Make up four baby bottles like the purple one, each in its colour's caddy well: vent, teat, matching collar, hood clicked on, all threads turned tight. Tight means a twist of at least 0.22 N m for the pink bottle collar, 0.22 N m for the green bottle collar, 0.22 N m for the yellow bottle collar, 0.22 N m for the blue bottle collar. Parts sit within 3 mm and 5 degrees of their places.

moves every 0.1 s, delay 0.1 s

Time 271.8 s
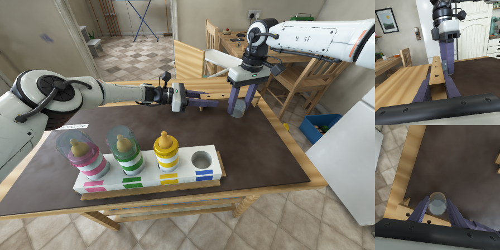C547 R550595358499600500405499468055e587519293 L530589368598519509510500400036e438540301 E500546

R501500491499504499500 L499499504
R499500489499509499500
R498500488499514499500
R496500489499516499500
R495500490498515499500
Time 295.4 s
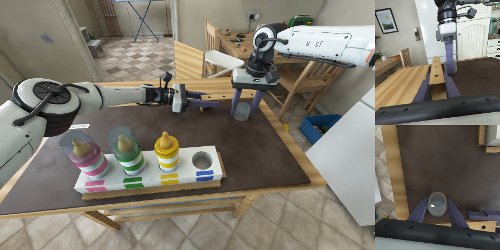C546 R553597355499600501401499511056e593520291 L530589368598519509509500400036e436543301 E500546

hold
hold
R500501500
hold
hold
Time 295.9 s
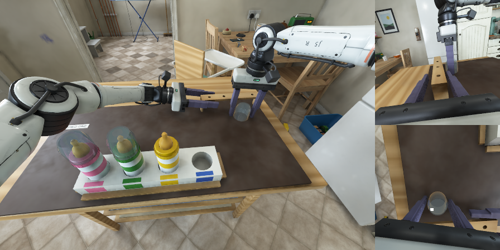C547 R553597354499600500401499511068e592520291 L530588368598518509509500400058e435543301 E500546

hold
hold
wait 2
R500498500
R500496501
R500496501
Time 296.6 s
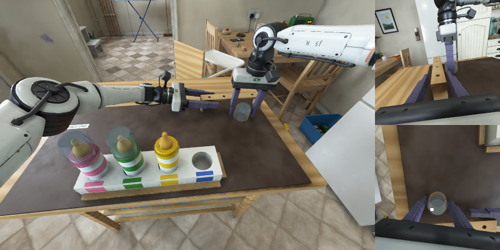C547 R553596354499600500401499511068e592519291 L530588368598519509509500400058e436543301 E500546

R500498500499500499500
R500499500
R500500500500500500500
hold
R500500500
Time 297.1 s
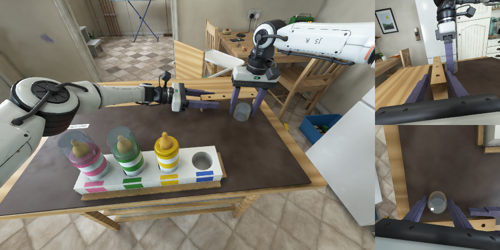C547 R553595355500600499401500511068e592519291 L530588368598519509509500400058e436543301 E500546

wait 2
R499500499
R499499498
R499499499
hold
R500500500
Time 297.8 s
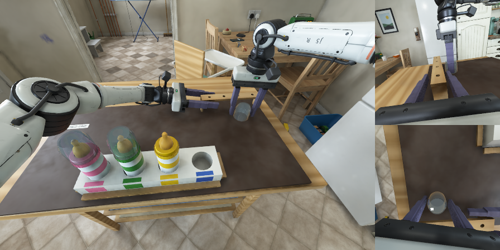C547 R553595354500600499401500511068e592519291 L530588368598519509509500400058e436543301 E500546

hold
hold
R500499501
R500498501500500500472
hold
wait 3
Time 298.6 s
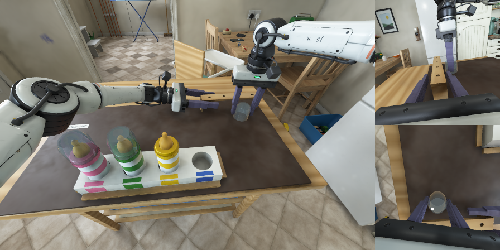C547 R553594354500600499401500511055e592519291 L530588368598519509509500400058e436543301 E500546

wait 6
R500499500
L500499500
R500498500 L500498500
Re499496500 Le500497500
R500498501e499496500 L500498500e500497500
R500498501e500497500 L500498500
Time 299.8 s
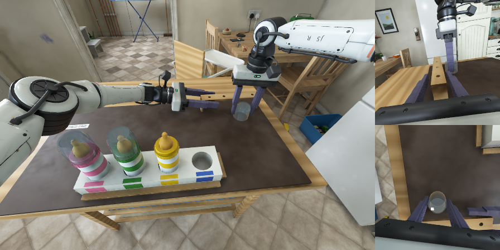C547 R553594354500600499401500511055e592518291 L530588368598519509509500400058e436542301 E500546

R500498500 L500498500
R500497500 L500498500
R500497500e500497500 L500497500e499496500
R500497500e500495500 L500496500
R500497500 L500496500
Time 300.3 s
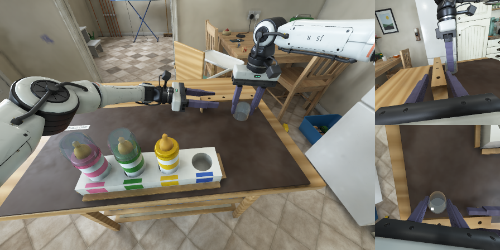C547 R553594354500600499401500511055e592518291 L530588368598519509509500400058e436542301 E500546

R500497500e500497500 L500498500e499497500
R500496500e500496500 L500497500e499496500
R500495500e500496500 L500495500e500495500
R500496500e500496500 L500495500e500495500
R500496500e500496500 L500496500e500496500
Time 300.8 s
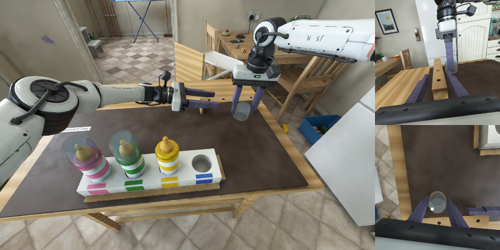C547 R553594354500600499401500511055e592518291 L530588368598519509509500400058e436542301 E500546

R500495500e500495500 L500496500e500496500
R500495500e501495500 L500496500e500495500
R500495500e501495500 L500495500e500495500
R500496500e500494500 L501495500
R500496500 L500495500
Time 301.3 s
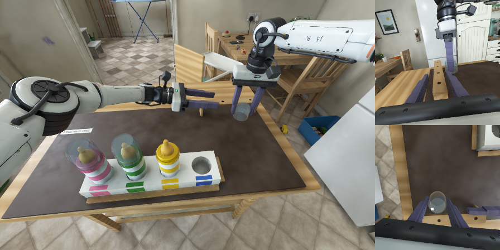C547 R553594354500600499401500511055e592518291 L530588368598518509509500400058e436543301 E500546

R500495500e500495500 L500495500e499495500
R500494500e500495500 L500495500e499494500
R500494500e500494500 L500495500e500494500
R500495500e500495500 L500495500e500494500
R500494500e500495500 L500494500e500494500
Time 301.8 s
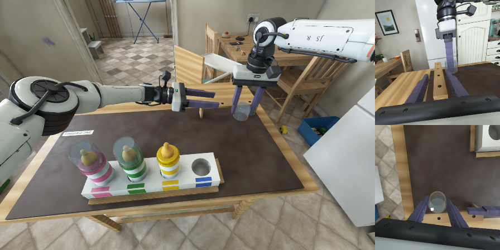C547 R553594354500600499401500511055e592518291 L530588368598519509509500400058e436542301 E500546

R500494500e500495500 L500495500e500495499
R500495500e500494500 L500495500e499495500
R500495500e500494501 L500495500e499494500
R500495500e500495501 L500495500e500494500
R500495500e501495500 L500494500e500494500
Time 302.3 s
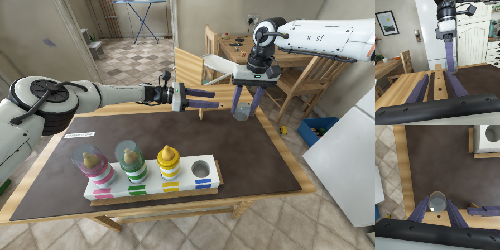C547 R553594354500600499401500511055e591518291 L530588368598519509509500400058e435543301 E500546

R500495500e501495500 L500495500e500495500
R500495500e500494500 L500495500e500495500
R500495500e500495500 L500495500e500495500
R500495500e500495500 L500495500e499494500
R500495500e500495500 L500494500
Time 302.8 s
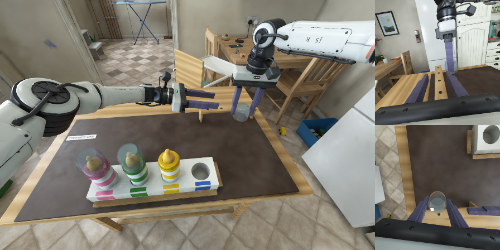C547 R553595354500600499401500511055e592518291 L530589368598519509509500400058e436543301 E500546

R500495500e500495500 L500495500
R500495500e500495500 L500496500
R500496500e500496500 L500496500
R500496500e500496500 L500495500
R500496500e500496500 L500496500
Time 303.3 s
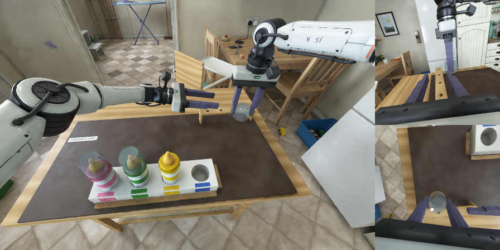C547 R553595354500600499401500511055e592518291 L530589368598519509509500400058e436543301 E500546

R500496500e500496500 L500496500
R500496500e500496500 L500496500
R500496500 L500496500
R500496500 L500497500
R500497500e500497500 L500497500e500497500
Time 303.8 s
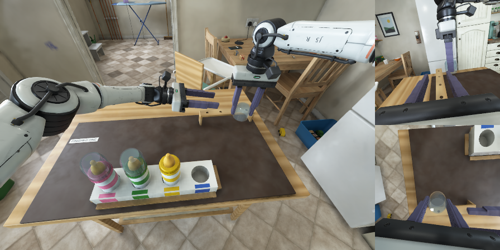C547 R553594354500600499401500511055e592518291 L530588368598519509509500400058e436543301 E500546

R500497500e500495500 L500497501
R500498500 L500498500
R500498500 L500499499
R500498500 L500497500
R500497500e500498500 Le500497500
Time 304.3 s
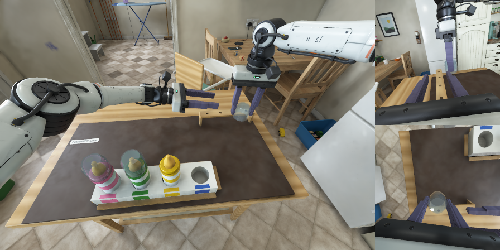C547 R553594354500600499401500511055e592518291 L530589368598519509509500400058e436543301 E500546

Re500498501 L500498500
R500499500
R500499500 L500500500
L500500500
hold
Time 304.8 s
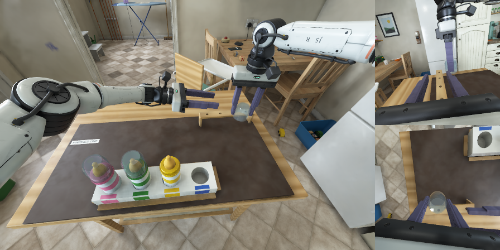C547 R553595354500600499401500511055e592518291 L530589368598519509509500400058e436543301 E500546

hold
hold
L497493500
L493485499500500500505
L486472499
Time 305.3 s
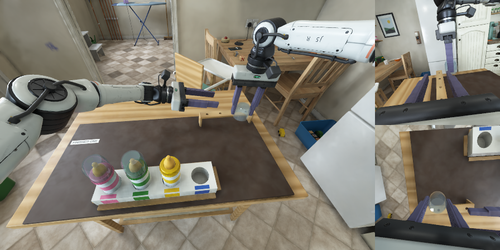C547 R553594354500600499401500511055e592518291 L528585368598519509509500400058e434540301 E500546

L479462498500500500507
L471461496
L465466493
L461470493
L459472492500501500504
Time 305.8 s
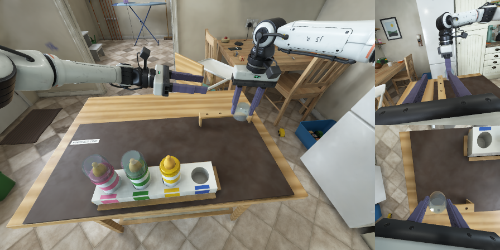C547 R553594354499600499401500511055e592518291 L512567365598519510510500400065e418523297 E500546

L459473492
L460474492
L463477493
L468479494
L478486496
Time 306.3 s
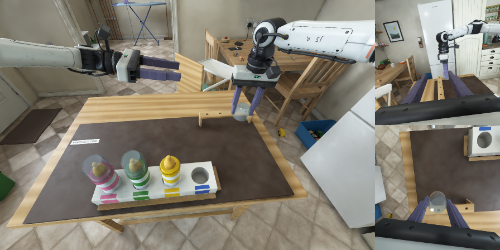C547 R553594354500600499401500511055e592518291 L493554362598519509509500400069e406515290 E500546

L487491497
L494496499
hold
hold
hold
hold
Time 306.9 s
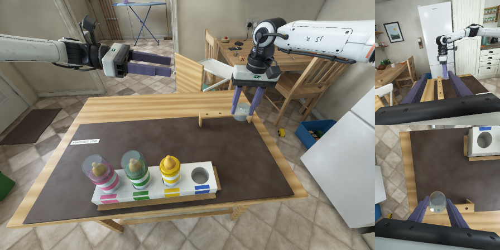C547 R553594354500600499401500511055e592518291 L488551361598519509509500400069e403513287 E500546

L501499501501499500500
L503498503502498500500
L505495507503497499500
L507493510505496499500
L510491514506495499500
L512488517508493498500
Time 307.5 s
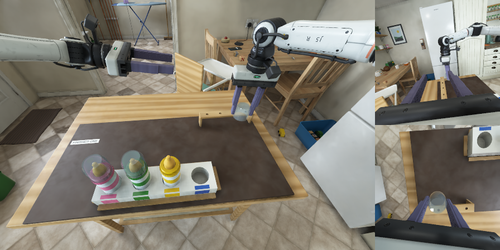C547 R553594354500600499401500511055e592518291 L490549364597517515514506401069e403512287 E500546

L512487519509491499500
L512485521509490499500
L513484522510489500500
L513485523510487501500
L512485522510486502500
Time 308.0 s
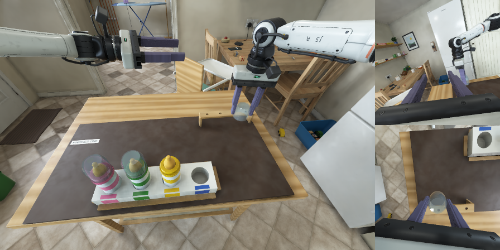C547 R553594354500600499401500511055e592518291 L497542374594512532529521407069e404512287 E500546

L510486521509486504500e503493499
L509488519508486506500
L509491516507486508500
L507496512505486510500
L505500507503486513500
